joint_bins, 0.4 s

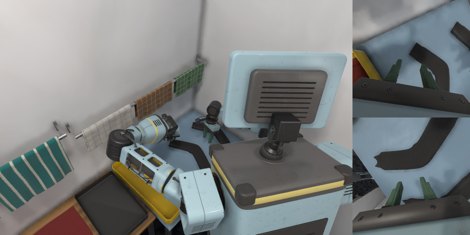R joints 84 3 -67 62 70 -96 127, 523 10 100, -18 13 -98, 95 28 -14, 44. L joints 115 46 -116 105 69 -54 62, 549 235 126, 37 -8 -92, -11 -99 4, 47. Torso joints 463. Base. Camera -265 391 1099, 70 -17 -70, -21 -98 2

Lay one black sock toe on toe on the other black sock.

130 134 109 149 101 132 130 109 128 109 127 112 139 128 106 110 129 128 128 128
